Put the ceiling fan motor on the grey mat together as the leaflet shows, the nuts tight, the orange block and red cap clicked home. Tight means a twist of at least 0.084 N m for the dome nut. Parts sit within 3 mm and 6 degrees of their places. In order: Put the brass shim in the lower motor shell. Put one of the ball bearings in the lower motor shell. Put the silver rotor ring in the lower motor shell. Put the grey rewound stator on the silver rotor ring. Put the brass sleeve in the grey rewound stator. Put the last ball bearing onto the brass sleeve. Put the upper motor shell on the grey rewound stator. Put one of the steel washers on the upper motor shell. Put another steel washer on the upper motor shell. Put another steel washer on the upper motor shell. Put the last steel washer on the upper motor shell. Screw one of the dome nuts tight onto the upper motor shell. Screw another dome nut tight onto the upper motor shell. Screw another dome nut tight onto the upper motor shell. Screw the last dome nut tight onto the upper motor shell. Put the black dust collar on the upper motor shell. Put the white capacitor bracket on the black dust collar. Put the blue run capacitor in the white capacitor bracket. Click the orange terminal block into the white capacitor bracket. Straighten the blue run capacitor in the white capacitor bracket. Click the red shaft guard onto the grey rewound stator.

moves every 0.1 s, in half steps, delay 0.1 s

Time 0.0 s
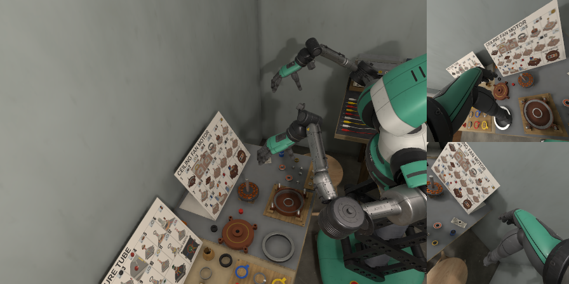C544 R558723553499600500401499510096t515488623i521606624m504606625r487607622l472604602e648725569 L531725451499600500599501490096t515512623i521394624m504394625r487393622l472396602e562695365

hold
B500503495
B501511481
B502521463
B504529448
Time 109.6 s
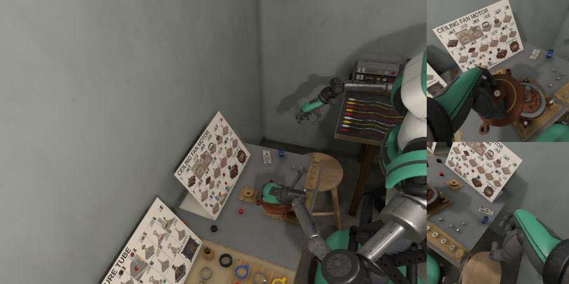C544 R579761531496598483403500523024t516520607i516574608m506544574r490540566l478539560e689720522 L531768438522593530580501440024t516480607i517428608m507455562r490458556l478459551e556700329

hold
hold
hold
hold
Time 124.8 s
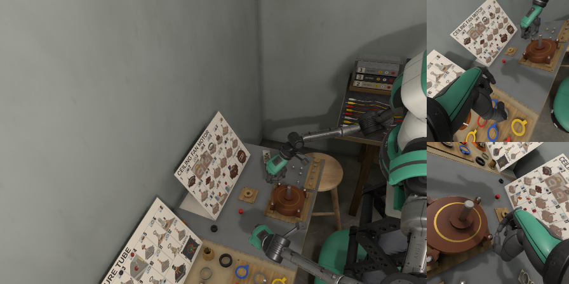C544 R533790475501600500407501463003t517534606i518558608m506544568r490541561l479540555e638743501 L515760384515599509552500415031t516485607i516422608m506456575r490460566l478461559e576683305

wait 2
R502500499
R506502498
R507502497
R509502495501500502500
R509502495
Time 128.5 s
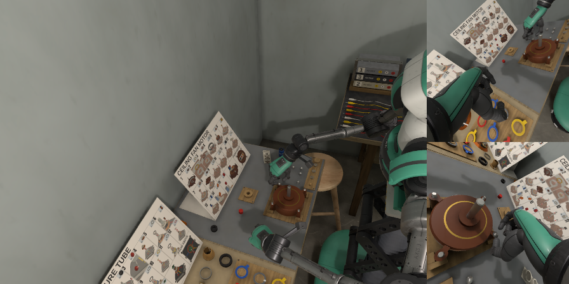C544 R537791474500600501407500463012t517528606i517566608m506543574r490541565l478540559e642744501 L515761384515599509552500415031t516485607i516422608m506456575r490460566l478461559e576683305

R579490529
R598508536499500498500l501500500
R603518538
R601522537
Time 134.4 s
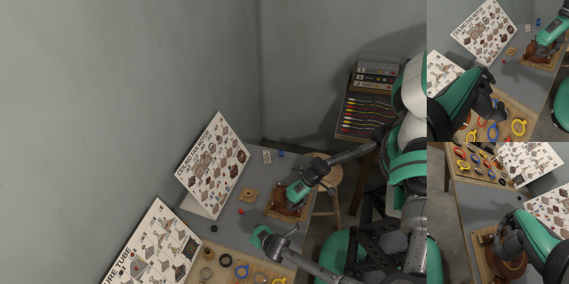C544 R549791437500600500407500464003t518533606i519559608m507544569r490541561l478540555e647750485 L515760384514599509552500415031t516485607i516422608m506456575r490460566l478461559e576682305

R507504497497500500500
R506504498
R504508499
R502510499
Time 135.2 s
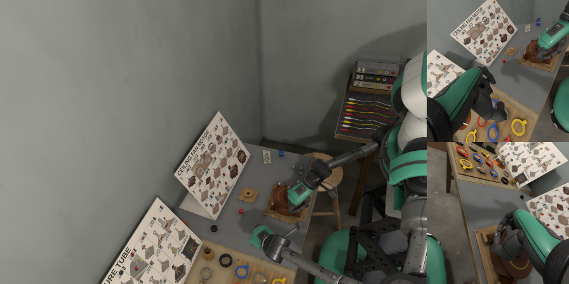C544 R551794436501600499407500464003t518533606i519559608m507544569r490541561l478540555e649750484 L515761384515599509552500415031t516485607i516422608m506456575r490460566l478461559e576682305

hold
hold
Rt500501500i500499500
Rt500500501i500499500
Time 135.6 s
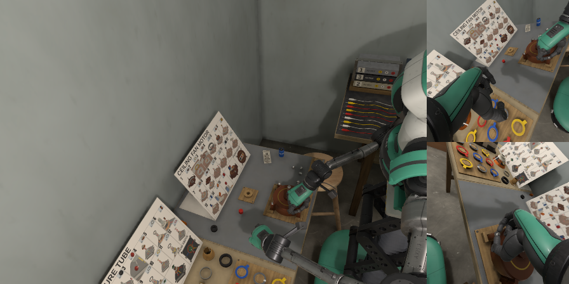C544 R551795436501600499407500464003t518533606i519559607m507544569r490541561l478540555e649750484 L515760384514599509552500415031t516485607i516422608m506456575r490460566l478461559e576682305

Rt500499500i500501500
Rt500498500i500502500
Rt500497500i500503500
Rt500496500i500504500
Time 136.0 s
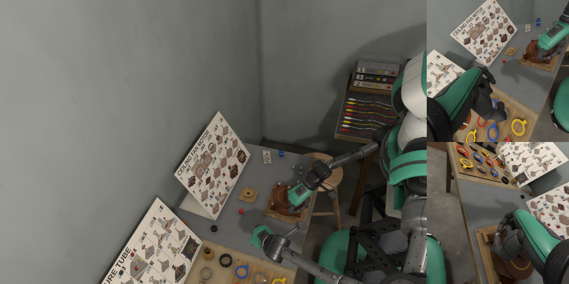C544 R551795436501600499407500464004t518533606i519559607m507544569r490541561l478540555e649750484 L515761384514599509552500415031t516485607i516422608m506456575r490460566l478461559e576682305

Rt500494502i500504500
Rt500496501i499504500m500500501r500500501l500500501
Rt500499500m500500503r500500502l500500502
Rm500500504l501499503
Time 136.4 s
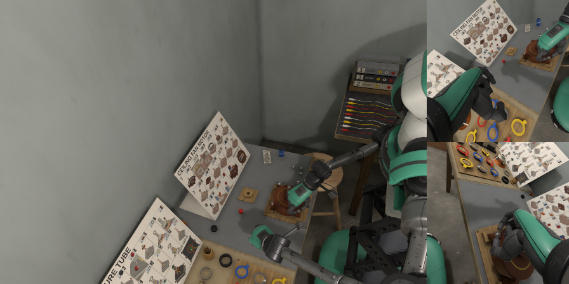C544 R551795436501600499407500464012t517527607i518564607m507544569r490541561l478540555e649750484 L515760384515599509552500415031t516485607i516422608m506456575r490460566l478461559e576682305

R500494500m500500504r500500502l501499503
R500486500r500500502
R507476502i500501500
R518466503r500500502
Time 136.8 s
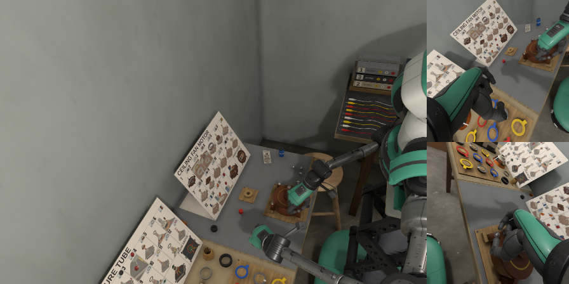C544 R551794436501600499407500464012t518528606i518566607m507543573r490541564l479539559e649750484 L515760384515599509552500415031t516485607i516422608m506456575r490460566l478461559e576682305

R540468511r500499501
R570484526r500499501
R578496550
R566500573
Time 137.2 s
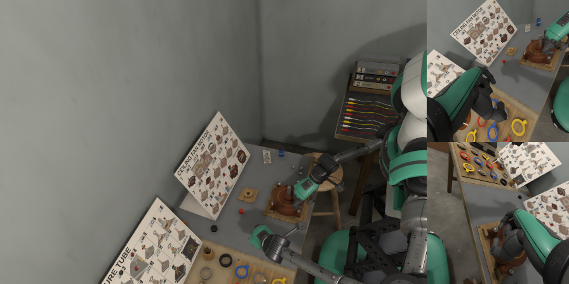C544 R559788439500600499407500464012t518528606i518567607m506543574r490540566l479539559e657750489 L515761384515599509552500415031t516485607i516422608m506456575r490460566l478461559e576682305

R551500590502500499500
R545502595
R541504596
R538508598500500500500
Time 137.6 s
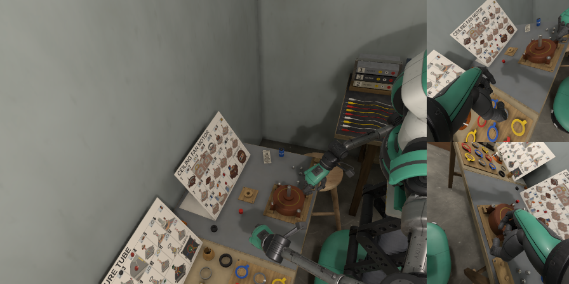C544 R572788457500600499407500464012t518528606i518567607m506543574r490540566l479539559e671743502 L516760384515599509552500415031t516485607i516422608m506456575r490460566l478461559e576682305

R530512599
R523516599
R517520601503500500500
R513522602
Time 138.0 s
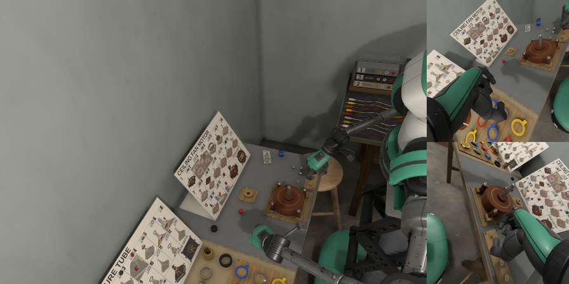C544 R578791478500600499407500463012t518528606i518567607m506543574r490540566l479539559e679731516 L516760384514599509552500415031t516485607i516422608m506456575r490460566l478461559e576682305

R510524587
R506530562
R503526536
R501516514
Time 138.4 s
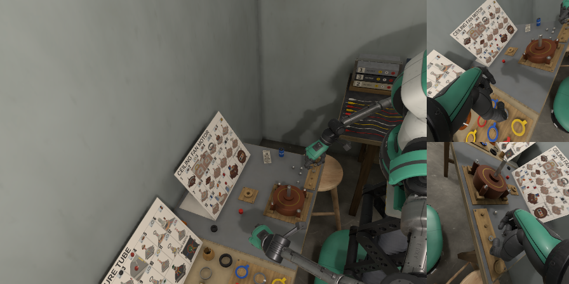C544 R580796496500600500407500463012t518528606i518567607m506543574r490540566l479539559e681723524 L515760384515599509552500415031t516485607i516422608m506456575r490460566l478461559e576682305

R501508502
hold
hold
hold
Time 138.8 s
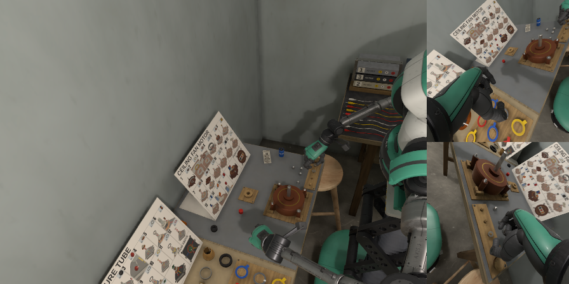C544 R580799498500600500407500463012t518528606i518567607m506543574r490540566l479539559e681723524 L515760384514599509552500415031t516485607i516422608m506456575r490460566l478461559e576682305

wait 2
R499514493t500501500
R497528487t500502499i500498499m500500499r500500499l500500499
R498532491t500502500i500498500m500500501r499500500l500500501
R500526497t500501500i500499500m500500501l500500501
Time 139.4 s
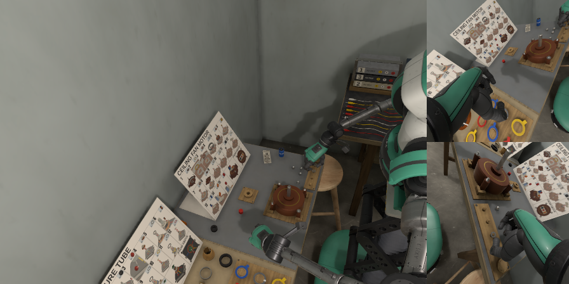C544 R580802496500600500407500463011t518529606i518566607m506543574r490540566l479539559e680725522 L515760384514599509552500415031t516485607i516422608m506456575r490460566l478461559e576682305

R502516499t500501500i500499500m500500498r500501498l500500499
Rt500499500i500500501m499500500r500500501l501500500
Rt500501500i500498500m500500499r500500499l500500499
Ri500498500m500500501r500500501l500500501
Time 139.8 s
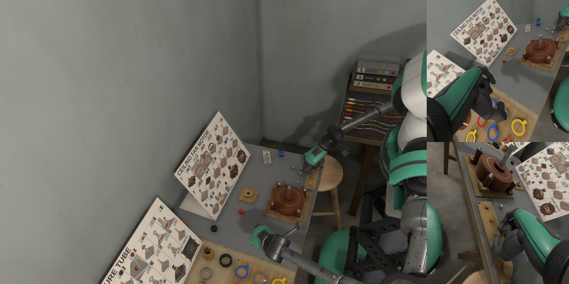C544 R580805496500600500407500463010t518530606i518565608m506543573r490540565l479539559e680727521 L515760384514599509552500415031t516485607i516422608m506456575r490460566l478461559e576682305

Rt500504500i500495500m500500501
Rt500504500
Ri501495500
Rt500502500i501495500
Rt500498500i500499499
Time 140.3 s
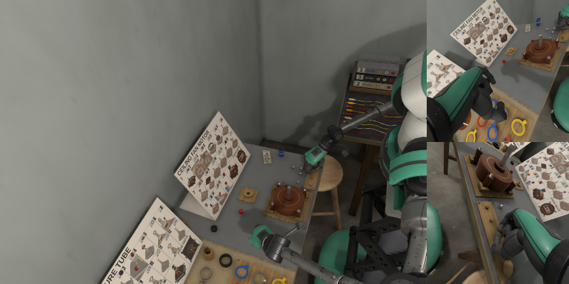C544 R580805496500600500407500463003t518533606i518560608m506543574r490540566l479539560e680727521 L515760384515599509552500415031t516485607i516422608m506456575r490460566l478461559e576682305

Rt500500499i500499499m500500498r500500498l500500498
Rm500500497r500500497
Rt500502499i500497499m500500497r500500497l501500497
Rm500500497r500500497
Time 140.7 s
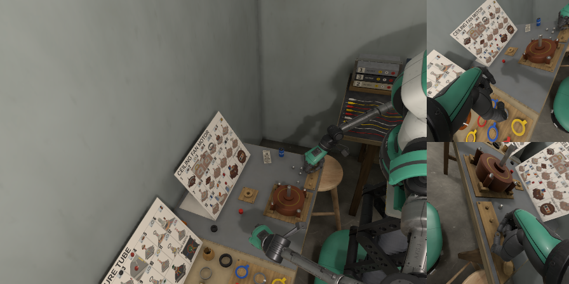C544 R580805496500600500407500463004t517533606i518559608m506543572r490540564l478539558e680727521 L515761384515599509552500415031t516485607i516422608m506456575r490460566l478461559e576682305

Rr500501498l500501498
R499496498m500500498
R496476495r500501499
R490458488t500502499
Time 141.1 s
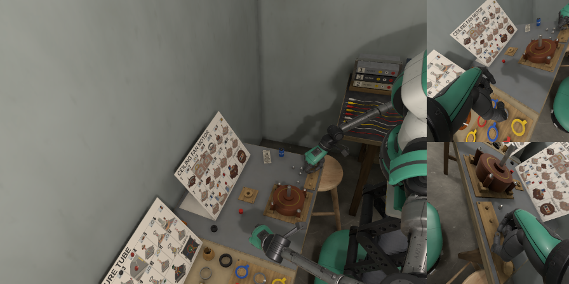C544 R580805496500600500407500463003t518533606i518559608m506543569r490541561l478540556e680727521 L515760384514599509552500415031t516485607i516422608m506456575r490460566l478461559e576682305

R473454460
R456460433
R446464417
R444468414
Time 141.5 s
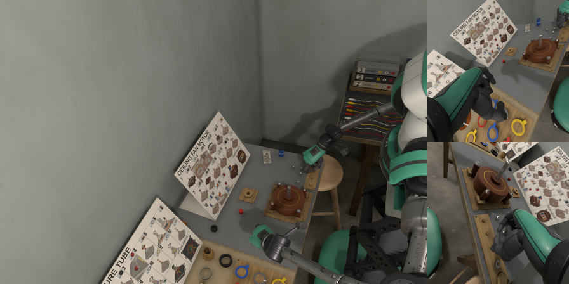C544 R575796488500600500407500463003t518533606i518558608m506543569r490541561l478540555e677730519 L516760384514599509552500415031t516485607i516422608m506456575r490460566l478461559e576682305

R445468413
R449470420
R459484436
R471498454
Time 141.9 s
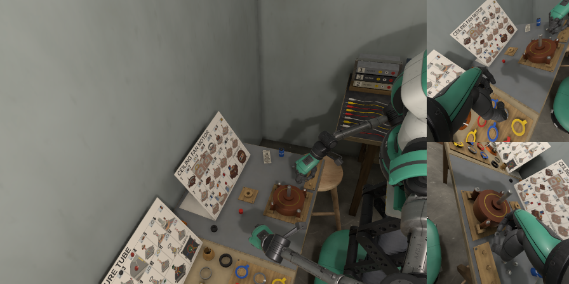C544 R564790470500600500407500463003t518533606i518558608m506543569r490541561l478540555e665741509 L515761384514599509552500415031t516485607i516422608m506456575r490460566l478461559e576682305

R486504476
R497506493
R500504500498500501500
R501502502
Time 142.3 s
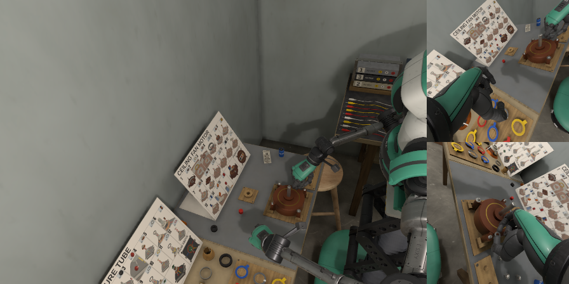C544 R559790463500600501407500464003t518533606i518558608m506543569r490541561l478540555e661743504 L515761384515599509552500415031t516485607i516422608m506456575r490460566l478461559e576682305

hold
hold
hold
R502500499500500497500
R505502496501500494500
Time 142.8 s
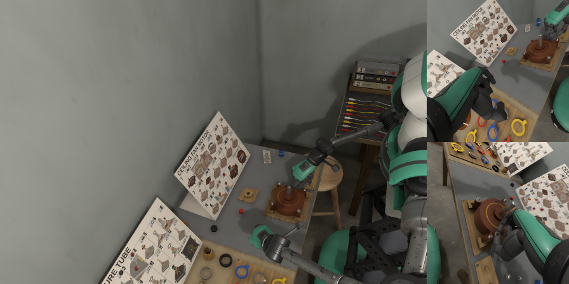C544 R560790463500600500407500464003t518533606i518558608m506543569r490541561l478540555e661743505 L515761384515599509552500415031t516485607i516422608m506456575r490460566l478461559e576682305

R506504495502500493500
R509504495504500492500
R509502495502500490500
R506502495501500492500
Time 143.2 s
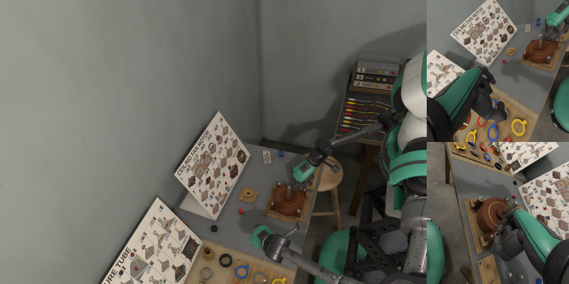C544 R561791463505600501407505464003t518533606i518558608m506543569r490541561l478540555e660744504 L515760384515599509552500415031t516485607i516422608m506456575r490460566l478461559e576682305

R505504496501500494500
R503508497
R500510500
R500512500
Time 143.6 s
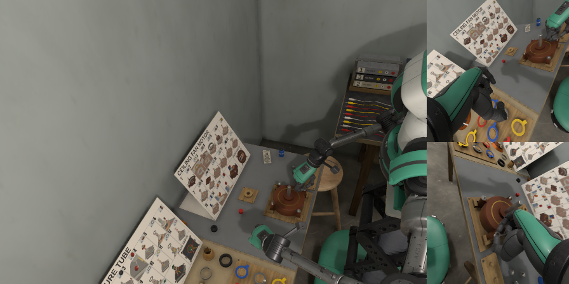C544 R562792462509600502407509464003t518533606i518558608m506543569r490541561l478540555e658744503 L515761384515599509552500415031t516485607i516422608m506456575r490460566l478461559e576682305

R500510500
R500510500
R500508500
R500500500
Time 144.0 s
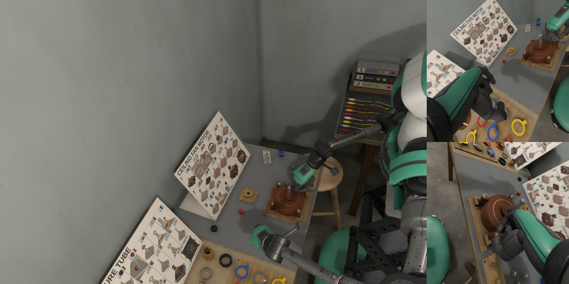C544 R562794462509600502407509464003t518533606i518558607m506543569r490541561l478540555e659744503 L515760384514599509552500415031t516485607i516422608m506456575r490460566l478461559e576682305

hold
R501498502
hold
R500500500
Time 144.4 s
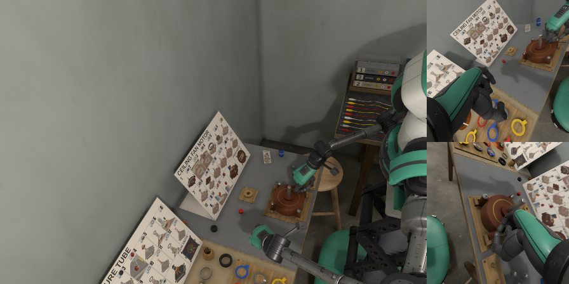C544 R562794462509600502407509464003t518533606i518558607m506543569r490541561l478540555e659744503 L515761384515599509552500415031t516485607i516422608m506456575r490460566l478461559e576682305

hold
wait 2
Rt500501500i500499500
Rt500499500i500501500
hold
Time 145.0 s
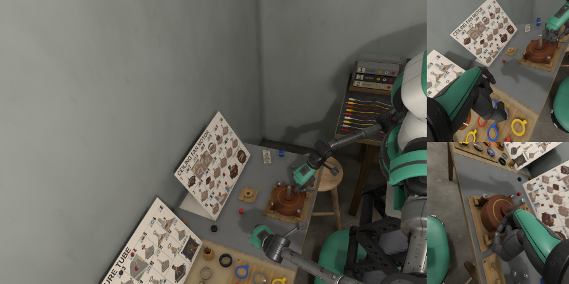C544 R562794462509600502407509464003t518533607i518558608m506543569r490541561l478540555e659744503 L515760384515599509552500415031t516485607i516422608m506456575r490460566l478461559e576682305

Rt500498500i500503500
Rt500497500i499503500
Rt500495500i499506500
Rt500497500i499508501m500500502r500500502l500500502
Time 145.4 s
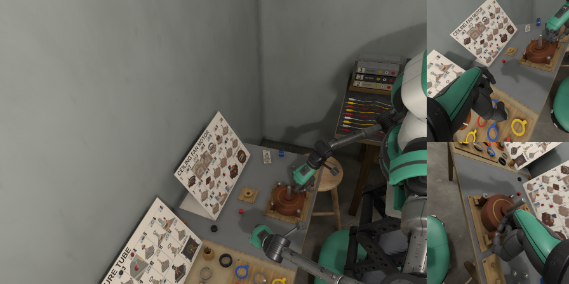C544 R562794462509600502407509464005t518531607i518559607m506543569r490541561l478540555e659744503 L515760384514599509552500415031t516485607i516422608m506456575r490460566l478461559e576682305

Ri499508501r500499503l501499503
Ri499506501m500500504r500498503
Rm500500504r500499503l500499502
R501494502
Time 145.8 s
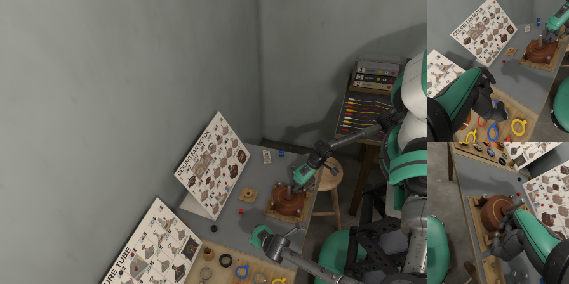C544 R562794462509600502407509464013t518528607i517568607m506543572r490540564l479539558e659744503 L515760384514599509552500415031t516485607i516422608m506456575r490460566l478461559e576682305

R501486502t500499500l500500501
R503476507i500499500
R511468520i500497500
R525480547500500503500
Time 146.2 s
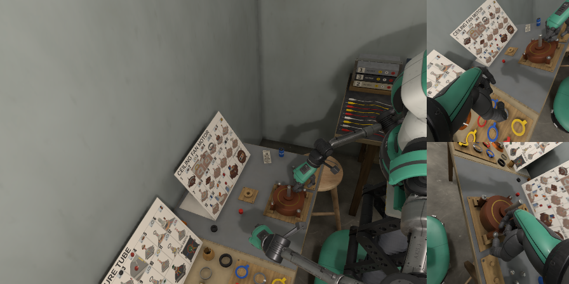C544 R562791463509600502407509464014t518527606i517569608m506543574r490540566l478539559e659744504 L515761384515599509552500415031t516485607i516422608m506456575r490460566l478461559e576682305

R536500574
R546512589498500504500
R547514590499500506500
R547514590499500506500
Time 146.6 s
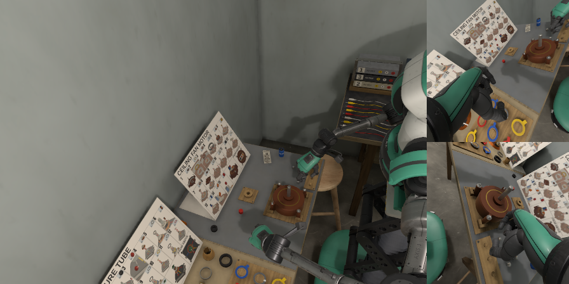C544 R571791479506600501407506464013t518527607i517567608m506543574r490540566l479539559e672734516 L515760384515599509552500415031t516485607i516422608m506456575r490460566l478461559e576682305

R544514590498500504500
R544514590498500504500
R545514587499500506500
R535520569
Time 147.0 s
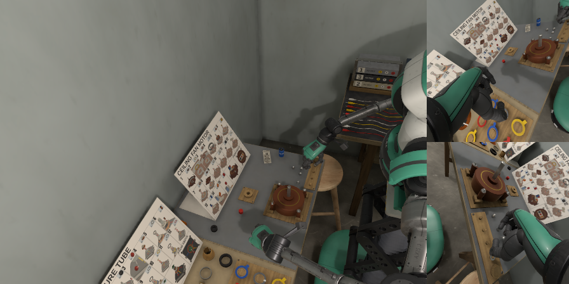C544 R579793496502600500407502463013t518527607i517567608m506543574r490540566l479539559e680724523 L515761384515599509552500415031t516485607i516422608m506456575r490460566l478461559e576682305

R525526547500500503500
R513522523
R505512506
R500506500
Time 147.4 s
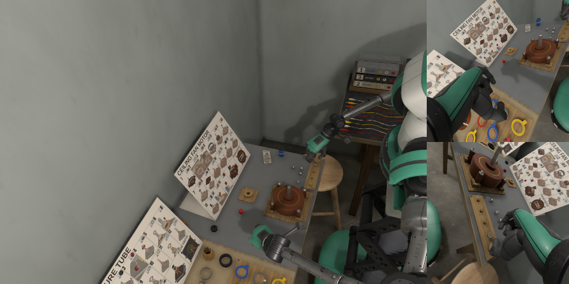C544 R584798507500600500407500463013t518527607i517567608m506543574r490540566l479539559e683716527 L516760384514599509552500415031t516485607i516422608m506456575r490460566l478461559e576682305

hold
hold
hold
hold
R499512493t500504500i501496500
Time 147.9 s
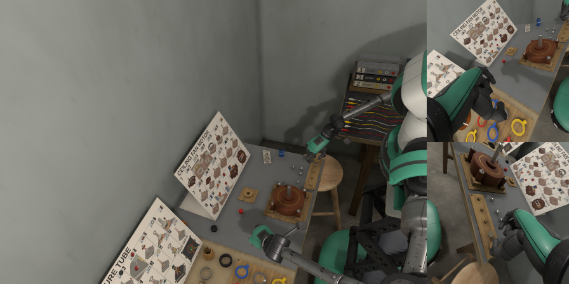C544 R584799507500600500407500463013t518527607i517567608m506543574r490540566l479539559e683717527 L515760384514599509552500415031t516485607i516422608m506456575r490460566l478461559e576682305

R498528488t500502499i501498499
R500532490t500501500i500498500
R500526497i500499500
R500514500t500501499i500498499m500500498r500501498l500500498
